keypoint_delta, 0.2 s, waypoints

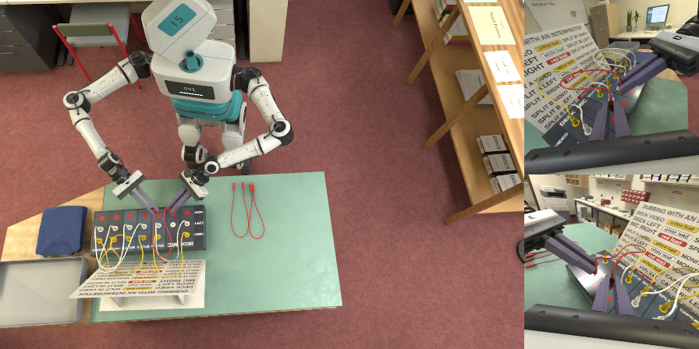R -410 1373 386, 63 49 -60, -69 0 -72, 11. L -340 1377 396, -67 51 -54, -63 0 78, 11. Base. Camera 1507, 2 93 37, 100 -2 0

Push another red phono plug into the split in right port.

R501516503492500492507500508 L500516502506498490493498507 B500500500
